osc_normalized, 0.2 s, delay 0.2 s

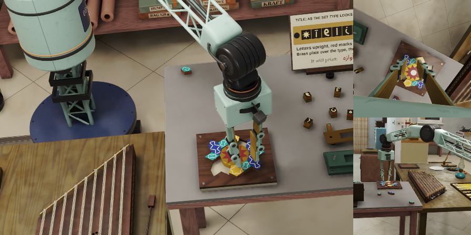R 674 -885 67, 1 0 -100, -95 -32 -1, 38. Camera 601 -1916 1257, -6 71 -70, 99 -2 -11

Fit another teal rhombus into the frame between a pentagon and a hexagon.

[0.068, 0.253, 0.021, -0.002, 0.015, 0.122, 0.57]
